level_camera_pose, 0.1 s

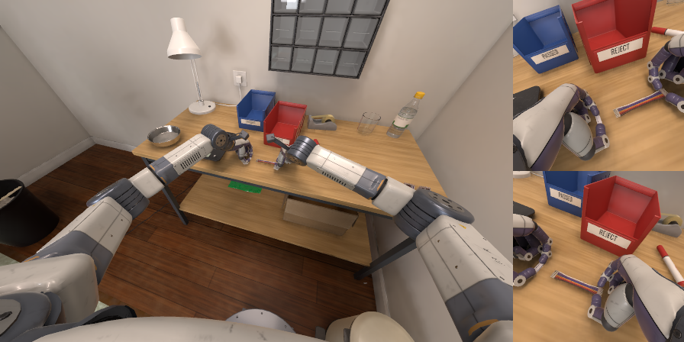R 86 502 531, -36 93 11, 29 -1 96, 6, tips 18 31 107, 18 61 109, 6 44 63, -10 43 56, -22 41 51. L -29 511 569, 36 93 -11, -30 0 -95, 7, tips 18 -31 107, 18 -61 108, 6 -43 69, -10 -40 61, -22 -40 56. Head 8 46. Camera 1247, 0 71 70, 100 0 0
R521625383464593511529499596006t500500500i500500500m500500500r500500500l500500500 L493628392536593489470500405007t500500500i500500500m500500500r500500500l500500500 E500500

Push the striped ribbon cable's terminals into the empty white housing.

R520625384464593510527499596000t500506496i501492496 L493628392536593489470500405000t500493497i502510496m500500497r500499498l501500499
